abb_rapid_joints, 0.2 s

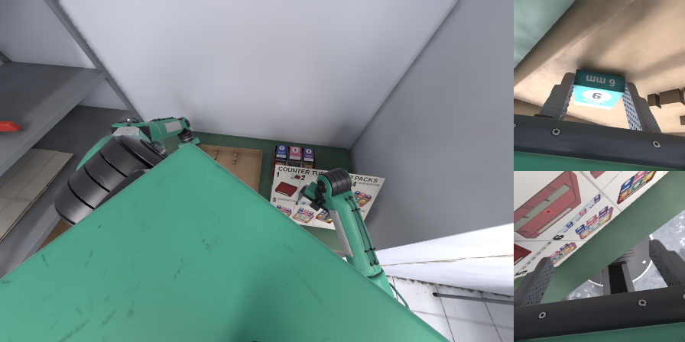R joints 24 5 -52 106 24 -115 60, 424 24 1010, 0 0 -100, 0 -100 0, 110. L joints 15 61 -42 39 107 -84 26, 319 673 847, -22 -54 -82, 93 -36 -1, 56. Torso joints 882. Base. Camera 106 48 1658, 40 33 -85, 64 -77 0
T_ROB_R: MoveAbsJ [23.6,5.3,-52.4,105.9,24.0,-114.9,59.8], vmax, fine, tool0;
T_ROB_R: g_MoveTo 110.0;
T_ROB_L: MoveAbsJ [14.7,60.5,-42.2,38.8,107.3,-83.9,25.7], vmax, fine, tool0;
T_ROB_L: g_MoveTo 55.9;
Set_torso [882.0];
Set_base [0.0,0.0,0.0];

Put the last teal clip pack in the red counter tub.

T_ROB_R: MoveAbsJ [23.6,5.3,-52.4,106.0,24.0,-114.9,59.8], vmax, fine, tool0;
T_ROB_L: MoveAbsJ [11.6,64.5,-40.8,45.8,109.1,-83.3,29.1], vmax, fine, tool0;
T_ROB_L: g_MoveTo 46.0;
Set_base [0.0,0.1,0.0];
